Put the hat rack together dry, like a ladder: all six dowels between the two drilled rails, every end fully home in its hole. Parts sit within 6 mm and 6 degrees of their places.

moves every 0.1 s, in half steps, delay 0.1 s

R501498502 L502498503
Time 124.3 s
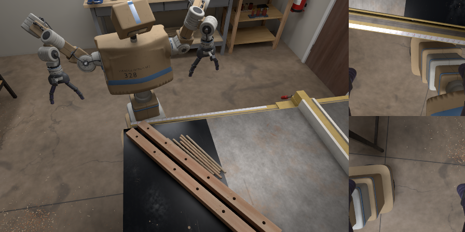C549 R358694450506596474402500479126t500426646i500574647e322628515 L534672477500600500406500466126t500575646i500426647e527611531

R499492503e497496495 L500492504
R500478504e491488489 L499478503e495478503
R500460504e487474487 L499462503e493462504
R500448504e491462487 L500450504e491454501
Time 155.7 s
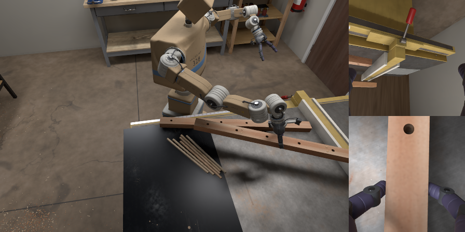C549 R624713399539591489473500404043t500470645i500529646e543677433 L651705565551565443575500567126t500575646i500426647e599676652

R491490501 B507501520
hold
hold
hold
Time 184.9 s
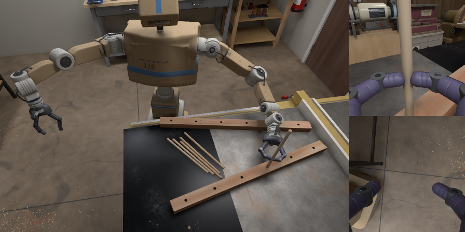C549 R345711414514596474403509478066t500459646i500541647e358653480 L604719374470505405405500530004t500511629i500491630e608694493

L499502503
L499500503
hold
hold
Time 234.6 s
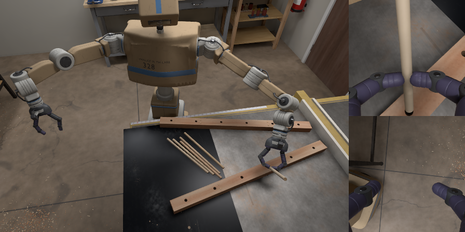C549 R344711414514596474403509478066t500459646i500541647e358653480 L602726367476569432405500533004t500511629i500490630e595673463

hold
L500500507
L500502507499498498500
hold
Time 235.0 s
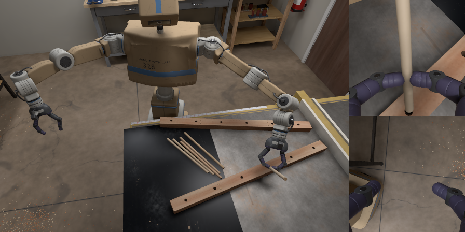C549 R344711414514596474403509478066t500459646i500541647e358653480 L602726367476569431405500532004t500511629i500490630e596674464

hold
L496496505
hold
hold
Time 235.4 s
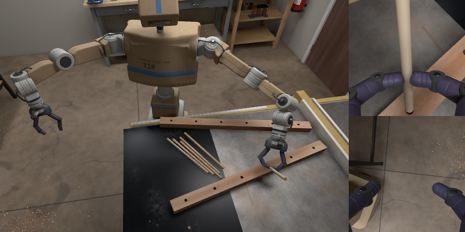C549 R344711414514596474403509478066t500459646i500541647e358653480 L602727367477569431405501532004t500511629i500490630e597675465

L499498506
L499500506499502503500
hold
L496498505
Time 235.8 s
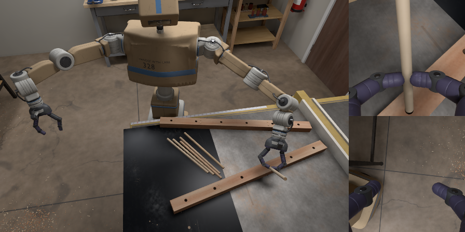C549 R344711414514596474403509478066t500459646i500541647e358653480 L602727367476568431405500532004t500511629i500490630e596675465

hold
hold
L498498508500498500500
L498500508
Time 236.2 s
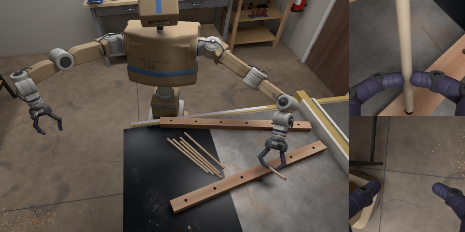C549 R344711414514596474403509478066t500459646i500541647e358653480 L602727367476568431405500532004t500511629i500490630e596675464

hold
L498498504499500498500
hold
hold
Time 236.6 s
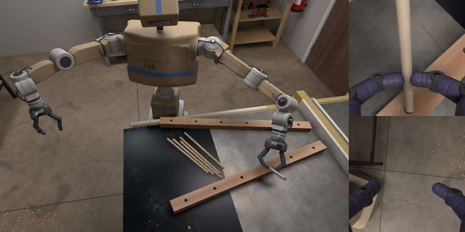C549 R344711414514596474403509478066t500459646i500541647e358653480 L602728367477568431405500532004t500511629i500490630e597676466

L499492506
L497488507
L496480505
L498476504
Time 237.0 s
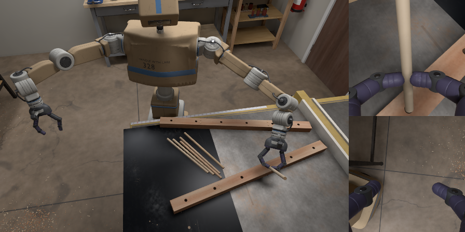C549 R344711414514596474403509478066t500459646i500541647e358653480 L602727368477568431405500532004t500511629i500490630e597676466

L498478504
L497486507
L499490506
hold
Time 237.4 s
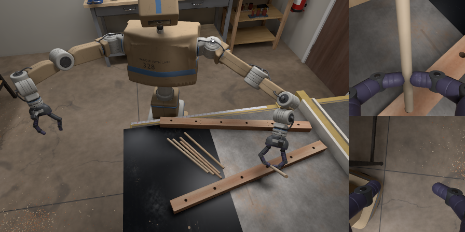C549 R344711414514596474403509478066t500459646i500541647e358653480 L602723367477568431405500532004t500511629i500490630e598675466

hold
hold
L492492505498500501500
L485488507497500502500
L480482510492500503500
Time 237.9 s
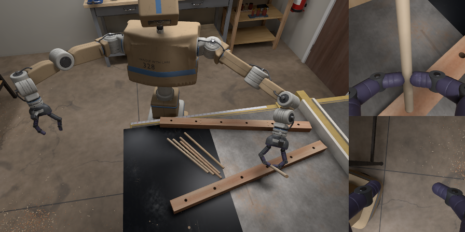C549 R344711414514596474403509478066t500459646i500541647e358653480 L602723367477568431405500532004t500511629i500490630e598675466

L476476511489500505500
L479478509491500504500
L484482508492500503500
hold
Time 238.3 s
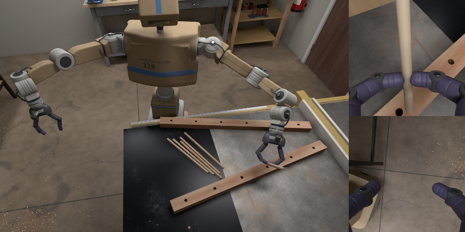C549 R344711414514596474403509478066t500459646i500541647e358653480 L598719368476564427405500532004t500511629i500490630e602680472

hold
hold
hold
hold
L498496501
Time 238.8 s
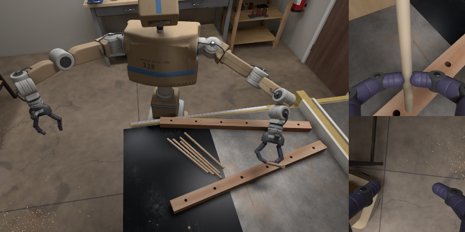C549 R344711414514596474403509478066t500459646i500541647e358653480 L597718369475562426405500531004t500511629i500490630e603681474

hold
hold
hold
L497492507500506496500
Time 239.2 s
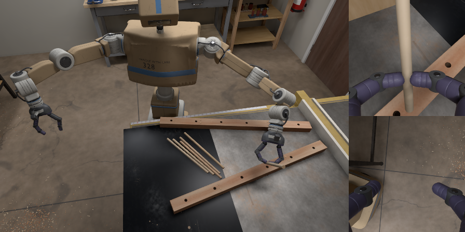C549 R344711414514596474403509478066t500459646i500541647e358653480 L597718368475562426405500532004t500511629i500490630e603681473

L495486508499514491500
L493478512499526484500
L488472515498536478500
L483468518498546471500
